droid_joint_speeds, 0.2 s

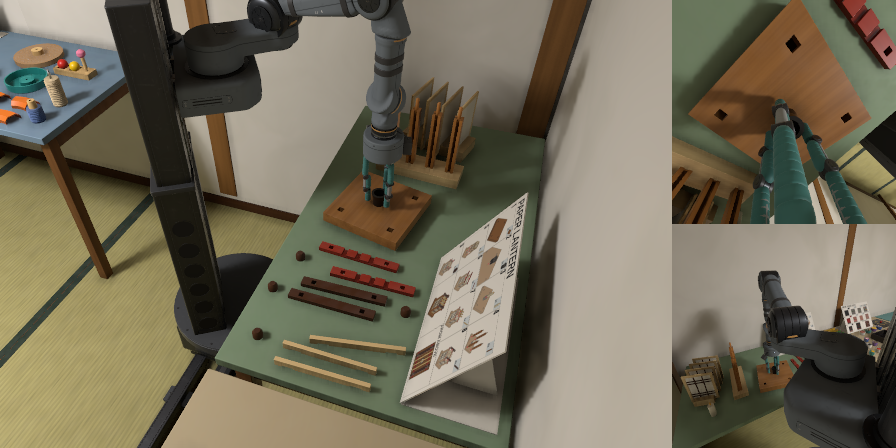R joints -8 53 64 117 16 -2 -16, 433 -202 60, 1 -2 -100, -70 -71 1, 49. Torso joints 855. Base. Camera 46 -1245 999, 18 70 -69, 97 -24 0

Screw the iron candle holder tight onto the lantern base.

[-0.01, 0.01, 0.00, 0.05, -0.28, -0.07, -1.84, 0.61, 0.001, 0.000, 0.000, 0.00]
